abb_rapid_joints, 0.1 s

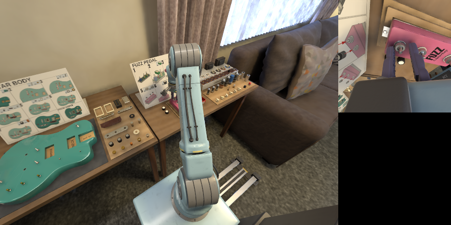R joints 24 42 -3 89 -12 57 15, 570 -249 867, 0 1 -100, -86 -51 0, 23. Torso joints 460. Camera 7 142 1447, 58 -37 -73, -54 -84 0
MoveAbsJ [24.3,42.3,-2.9,89.4,-12.0,57.0,15.3], vmax, fine, tool0;
g_MoveTo 23.5;
Set_torso [460.1];

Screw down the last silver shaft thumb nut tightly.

MoveAbsJ [28.7,41.7,4.4,90.8,-18.6,56.3,-7.9], vmax, fine, tool0;
